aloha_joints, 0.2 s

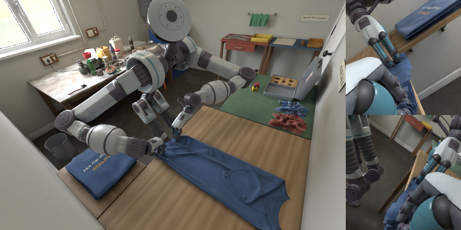R joints -26 56 45 132 107 -81 -78, 302 -406 22, 0 8 -100, -2 100 8, 0, tips 23 53 149, 30 71 154, 6 69 152. L joints 102 18 -101 134 43 -55 36, 318 -217 22, -1 -9 -100, -1 100 -9, 0, tips 24 -52 150, 30 -73 154, 6 -71 153. Torso joints 395. Base. Camera 779 -790 797, -50 59 -63, 80 60 -8
[1.772, 0.308, -1.761, 2.342, 0.752, -0.952, 0.625, 0.00, 0.024, -0.052, 0.150, 0.030, -0.073, 0.154, 0.006, -0.071, 0.153, -0.452, 0.981, 0.794, 2.308, 1.865, -1.420, -1.369, 0.00, 0.023, 0.053, 0.149, 0.030, 0.071, 0.154, 0.006, 0.069, 0.152, 0.395, 0.000, 0.000, 0.000]

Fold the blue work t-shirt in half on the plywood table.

[1.771, 0.307, -1.763, 2.340, 0.751, -0.952, 0.625, 0.00, 0.024, -0.073, 0.141, 0.029, -0.054, 0.147, 0.006, -0.063, 0.150, -0.451, 0.981, 0.791, 2.307, 1.864, -1.418, -1.371, 0.00, 0.025, 0.073, 0.141, 0.029, 0.053, 0.147, 0.006, 0.063, 0.150, 0.395, 0.000, 0.000, 0.000]
